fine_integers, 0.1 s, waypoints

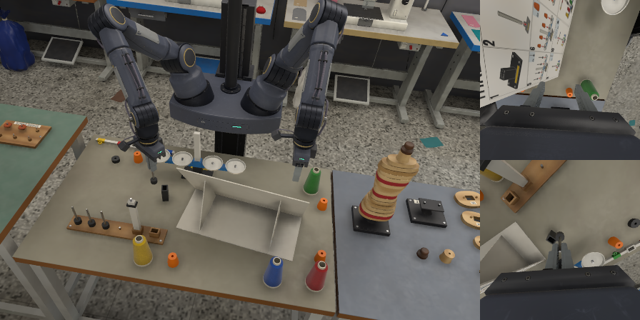R 470 -195 165, 1 0 -100, -57 -82 0, 6. L 458 296 237, 0 0 -100, -100 0 0, 60. Base. Camera 1326 176 1099, -71 -6 -70, -14 99 6
46970,-19548,16455,29998,-9302,88,564,45822,29574,23659,22156,-22260,-11,5961,0,0,0

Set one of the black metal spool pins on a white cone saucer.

40511,-16692,18133,31320,-3200,2,0,45885,29625,23625,22158,-22263,-4,5961,20,23,-1
